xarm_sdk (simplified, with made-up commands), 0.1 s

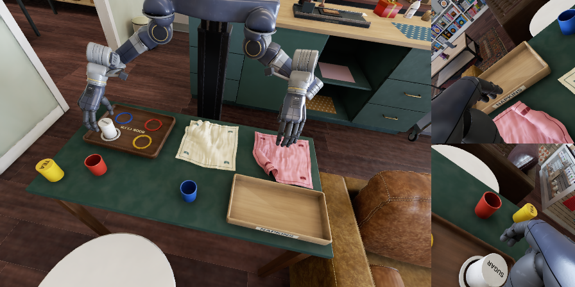R 477 -326 99, 0 0 -100, 99 -14 0, 81, tips 15 -2 124, 24 94 125, 6 94 125, -10 41 66, -21 40 59. L 432 341 170, 0 0 -100, -100 0 0, 96, tips 15 12 123, 21 -106 124, 4 -106 125, -13 -107 122, -28 -104 102. Base. Camera 964 166 670, -64 -6 -77, -18 98 8
right.set_servo_cartesian([476.6, -326.2, 99.4, -180.0, 0.2, 81.9])
right.set_gripper_position(716)
right.move_thumb(15.4, -1.5, 124.3)
right.move_index(24.1, 94.4, 125.2)
right.move_middle(6.3, 94.3, 125.5)
right.move_ring(-10.0, 40.6, 65.7)
right.move_little(-21.2, 39.8, 58.7)
left.set_servo_cartesian([432.5, 341.3, 170.1, 179.9, -0.1, -90.0])
left.set_gripper_position(850)
left.move_thumb(15.1, 12.0, 123.1)
left.move_index(21.1, -105.7, 124.2)
left.move_middle(4.0, -106.2, 125.3)
left.move_ring(-12.5, -106.9, 121.5)
left.move_little(-28.1, -104.4, 102.2)
base.move(0.0, 0.0, 0.0)

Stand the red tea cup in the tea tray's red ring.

right.set_servo_cartesian([505.2, -319.2, 125.8, -179.9, 0.2, 83.4])
right.set_gripper_position(719)
right.move_thumb(15.5, -2.3, 124.3)
right.move_index(24.1, 94.6, 125.1)
right.move_middle(6.4, 94.5, 125.5)
right.move_ring(-10.0, 40.6, 64.9)
right.move_little(-21.3, 38.8, 59.6)
left.set_servo_cartesian([432.8, 341.4, 170.1, 179.9, -0.1, -90.0])
base.move(0.0, -0.1, 0.0)
